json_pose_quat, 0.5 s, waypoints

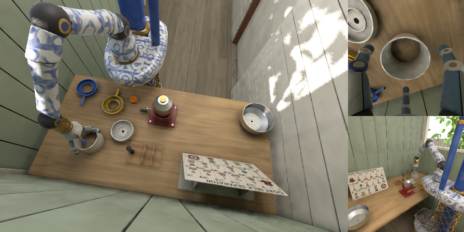R 548 -107 121, 0 0 -100, 54 -84 -1, 142, tips 0 -81 147, 71 41 147, -71 41 147. Base. Camera 693 341 942, -39 -1 -92, -16 98 6
{"arm": {"position": [0.548, -0.107, 0.121], "rotation": [0.002, -0.959, -0.282, 0.001], "gripper": 0.142, "thumb": [0.000, -0.081, 0.147], "index": [0.071, 0.041, 0.147], "middle": [-0.071, 0.041, 0.147]}, "base": [0.000, 0.000, 0.000]}

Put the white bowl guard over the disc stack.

{"arm": {"position": [0.546, -0.109, 0.086], "rotation": [0.002, -0.959, -0.282, 0.000], "middle": [-0.071, 0.041, 0.146]}}
